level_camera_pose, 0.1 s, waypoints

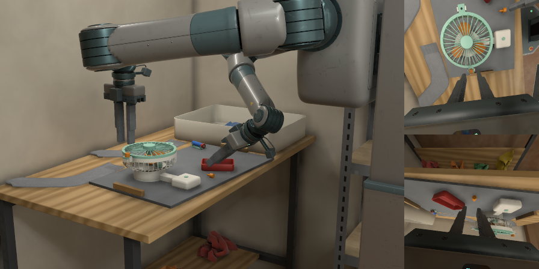R 40 500 1611, -58 64 50, -65 0 -76, 30. L -229 410 1542, 0 100 0, 80 0 -60, 32. Base. Camera 569, 0 25 97, 100 0 0
R510625653442564550435500424030 L443602636500600500580500440032 B500500500

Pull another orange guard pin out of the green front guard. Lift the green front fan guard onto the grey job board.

R507613655467581547418500442037 L442602636500600500580500440032 B499499500
